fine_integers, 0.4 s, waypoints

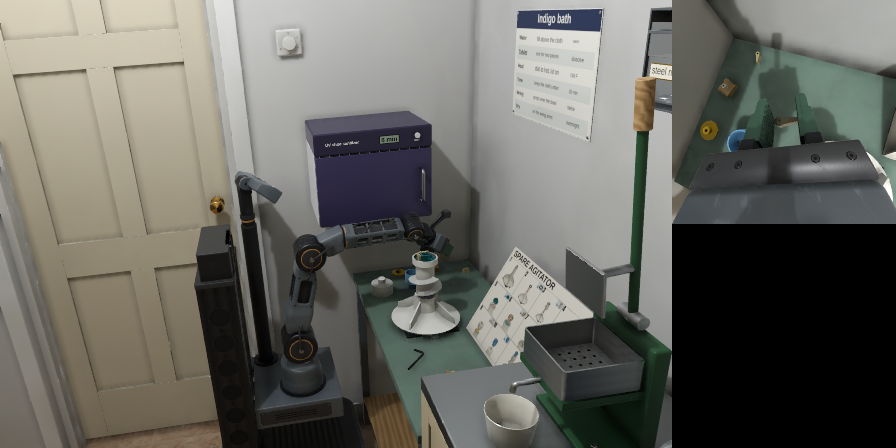R 587 84 183, 70 34 -63, 45 -89 1, 29. Base. Camera 8 -1577 963, 12 93 -36, 99 -15 -6
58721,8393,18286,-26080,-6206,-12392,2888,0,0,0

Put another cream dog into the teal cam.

51825,-1374,29385,-26724,-2724,-14678,2099,-1,0,0
